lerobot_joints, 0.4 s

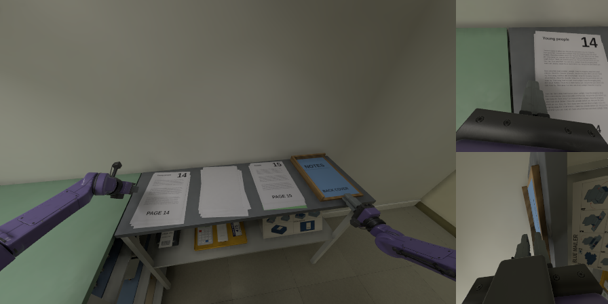R joints 80 88 48 75 -113 57 91, 505 -646 903, 100 -3 -7, -7 0 -100, 13. L joints 80 58 90 78 69 53 -8, 680 360 932, 55 -15 -82, -27 -96 0, 0. Torso joints 779. Base. Camera 136 -13 1510, 80 -12 -59, -15 -99 0
{"right_j1.pos": 79.6, "right_j2.pos": 87.6, "right_j3.pos": 48.1, "right_j4.pos": 75.2, "right_j5.pos": -112.6, "right_j6.pos": 56.8, "right_j7.pos": 90.6, "right_grip.pos": 14, "left_j1.pos": 79.5, "left_j2.pos": 58.0, "left_j3.pos": 90.0, "left_j4.pos": 77.8, "left_j5.pos": 68.7, "left_j6.pos": 53.0, "left_j7.pos": -7.7, "left_grip.pos": 0, "t1.pos": 778.6, "forward.pos": 0.0, "left.pos": 0.0, "turn_left.pos": 0.0}

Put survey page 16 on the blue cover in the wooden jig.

{"right_j1.pos": 79.8, "right_j2.pos": 88.5, "right_j3.pos": 48.1, "right_j4.pos": 75.9, "right_j5.pos": -113.4, "right_j6.pos": 57.0, "right_j7.pos": 90.6, "right_grip.pos": 14, "left_j1.pos": 79.5, "left_j2.pos": 58.1, "left_j3.pos": 90.0, "left_j4.pos": 77.9, "left_j5.pos": 68.6, "left_j6.pos": 53.0, "left_j7.pos": -7.7, "left_grip.pos": 0, "t1.pos": 778.6, "forward.pos": 0.0, "left.pos": 0.0, "turn_left.pos": 0.0}
